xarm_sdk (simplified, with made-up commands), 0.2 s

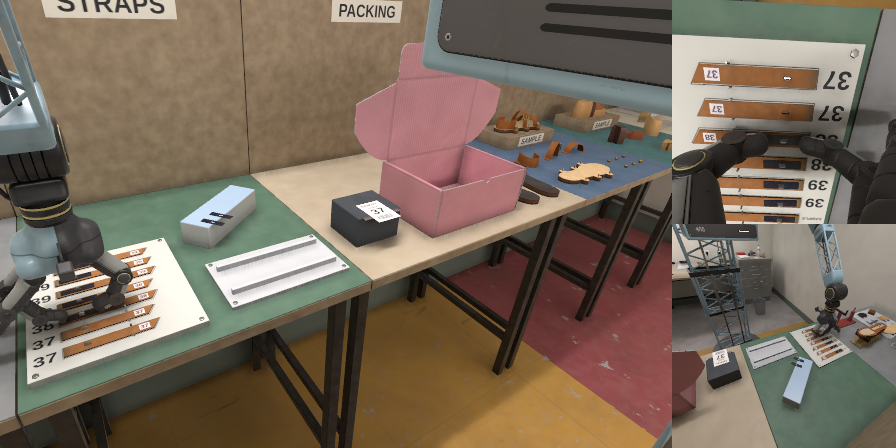R 659 392 20, -1 -1 -100, 14 99 -1, 35, tips 0 -30 157, 30 125 157, 0 28 160, -30 125 157. Base. Camera 12 442 496, 64 -60 -49, -66 -75 5
arm.set_servo_cartesian([659.3, 391.5, 19.5, -179.6, -0.5, 171.8])
arm.set_gripper_position(194)
arm.move_thumb(0.0, -30.1, 157.5)
arm.move_index(30.3, 124.7, 156.8)
arm.move_middle(0.0, 28.0, 160.0)
arm.move_ring(-30.3, 124.7, 156.9)
base.move(0.0, 0.0, 0.0)

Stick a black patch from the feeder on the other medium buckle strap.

arm.set_servo_cartesian([659.4, 391.8, 14.3, -179.6, -0.5, 171.8])
arm.set_gripper_position(169)
arm.move_thumb(0.0, -28.0, 157.5)
arm.move_index(30.3, 123.7, 156.8)
arm.move_middle(0.0, 26.0, 160.0)
arm.move_ring(-30.3, 123.7, 156.9)
